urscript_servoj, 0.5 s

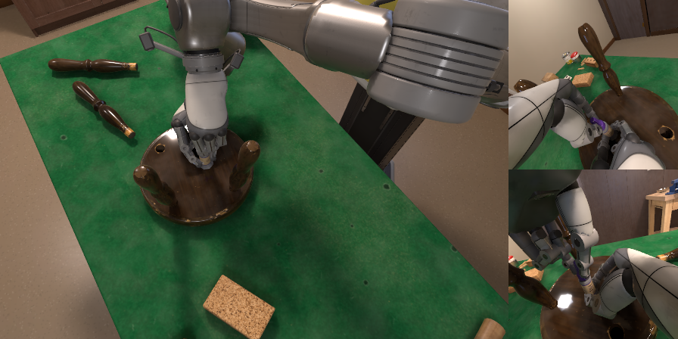R joints 68 56 -58 123 -138 56 -61, 572 2 43, 14 76 -63, 99 -17 1, 3, tips 17 40 132, 18 69 135, 7 48 68, -11 46 60. L joints 120 31 -98 107 103 -99 157, 574 10 102, 2 0 -100, -42 -91 -1, 0, tips 17 -39 133, 18 -61 135, 7 -49 67, -11 -47 60. Torso joints 579. Camera 698 327 640, -29 -37 -88, -83 56 4
servoj([1.1809, 0.9733, -1.0098, 2.1457, -2.4112, 0.9718, -1.0719]) # right
rq_move(248) # right
set_thumb([0.017, 0.040, 0.132]) # right
set_index([0.018, 0.069, 0.135]) # right
set_middle([0.007, 0.048, 0.068]) # right
set_ring([-0.011, 0.046, 0.060]) # right
servoj([2.0985, 0.5392, -1.7041, 1.8705, 1.7895, -1.7200, 2.7416]) # left
rq_move(255) # left
set_thumb([0.017, -0.039, 0.133]) # left
set_index([0.018, -0.061, 0.135]) # left
set_middle([0.007, -0.049, 0.067]) # left
set_ring([-0.011, -0.047, 0.060]) # left
set_torso([0.579])

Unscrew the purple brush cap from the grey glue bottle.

servoj([1.1801, 0.9624, -1.0175, 2.1361, -2.4122, 0.9825, -1.0708]) # right
rq_move(255) # right
set_thumb([0.022, 0.078, 0.111]) # right
set_index([0.026, 0.023, 0.109]) # right
set_ring([-0.011, 0.046, 0.061]) # right
servoj([2.1969, 0.4537, -1.8371, 1.7263, 2.0265, -1.6760, 2.8495]) # left
set_thumb([0.022, -0.081, 0.109]) # left
set_index([0.027, -0.017, 0.107]) # left
set_middle([0.007, -0.049, 0.068]) # left
set_torso([0.576])
